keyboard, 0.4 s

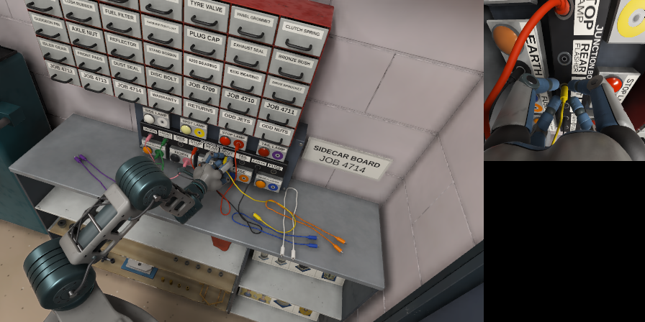R 47 807 804, 46 10 88, 65 -71 -27, 34, tips 0 -26 157, 22 0 158, 0 26 158, -22 0 157. Base. Camera 1644, 10 70 71, 99 -14 0

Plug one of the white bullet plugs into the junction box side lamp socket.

> a8 s26
